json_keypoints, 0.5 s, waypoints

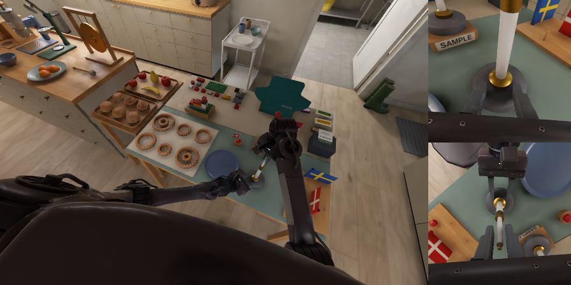R 504 -77 233, 0 0 -100, 60 80 0, 17. L 483 -54 41, 60 -60 -53, -71 -71 0, 40. Base. Camera 119 24 844, 54 18 -82, 32 -95 0
{"right": {"points": [503.8, -76.9, 353.2, 492.8, -91.6, 233.2, 515.1, -62.0, 233.3]}, "left": {"points": [410.5, 18.1, 103.9, 461.2, -75.4, 40.7, 503.9, -32.8, 40.7]}, "base": [0.0, 0.0, 0.000]}

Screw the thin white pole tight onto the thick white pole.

{"right": {"points": [505.7, -77.2, 352.5, 504.9, -87.0, 232.4, 506.3, -66.9, 232.5]}, "left": {"points": [408.5, 20.4, 93.7, 457.4, -71.2, 26.4, 500.1, -28.6, 26.5]}}
